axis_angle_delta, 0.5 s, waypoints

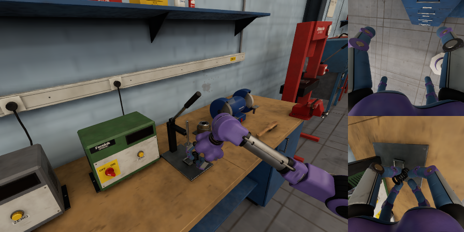R 731 -413 75, 49 -21 -85, -26 89 -38, 31, tips 0 -31 178, 20 0 173, 0 20 173, -29 3 177. L 466 414 379, 39 14 -91, 46 -89 6, 195, tips 0 110 179, 110 0 179, 0 -110 179, -110 0 179. Camera 507 169 589, 46 -79 -41, -88 -47 -8

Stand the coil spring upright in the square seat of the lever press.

right position: 3.1 -1.4 -0.8; rotation: -0.02 -1.00 0.00 1.3; gripper: 1.6; thumb: 0.0 0.8 -0.4; index: 0.0 0.0 0.0; middle: 0.0 0.0 0.0; ring: 0.7 -0.9 -0.3
left position: 0.0 0.0 0.0
